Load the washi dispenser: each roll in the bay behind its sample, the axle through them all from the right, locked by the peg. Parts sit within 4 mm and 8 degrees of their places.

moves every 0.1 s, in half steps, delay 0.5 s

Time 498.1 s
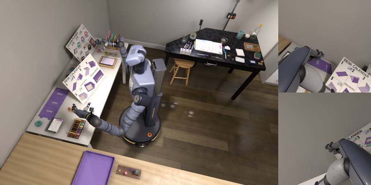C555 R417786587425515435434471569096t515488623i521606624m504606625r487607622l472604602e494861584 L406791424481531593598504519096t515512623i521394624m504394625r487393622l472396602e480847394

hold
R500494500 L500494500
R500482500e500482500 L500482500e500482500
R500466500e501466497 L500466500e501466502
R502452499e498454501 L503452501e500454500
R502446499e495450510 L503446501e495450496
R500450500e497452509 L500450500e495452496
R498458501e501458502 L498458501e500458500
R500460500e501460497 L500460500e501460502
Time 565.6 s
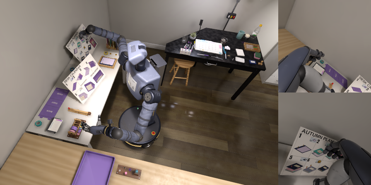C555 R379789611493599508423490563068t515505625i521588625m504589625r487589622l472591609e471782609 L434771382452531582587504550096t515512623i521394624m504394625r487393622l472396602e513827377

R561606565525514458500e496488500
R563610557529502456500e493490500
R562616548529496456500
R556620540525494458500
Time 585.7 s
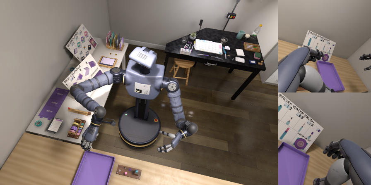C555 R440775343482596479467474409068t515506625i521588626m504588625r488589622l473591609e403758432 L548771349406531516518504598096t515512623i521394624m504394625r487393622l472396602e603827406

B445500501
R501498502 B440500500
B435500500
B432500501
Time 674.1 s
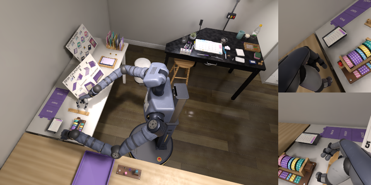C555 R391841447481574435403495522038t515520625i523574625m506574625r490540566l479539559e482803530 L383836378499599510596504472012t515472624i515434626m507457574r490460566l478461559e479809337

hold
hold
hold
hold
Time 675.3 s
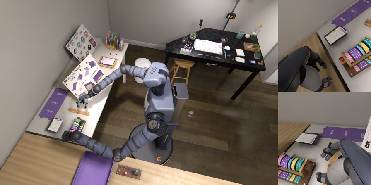C555 R391841448481574435403495522038t515520625i523574625m506574625r490540566l479539559e482803530 L385834376499599511596504472012t515472624i515434626m507457574r490460566l478461559e480809336

done
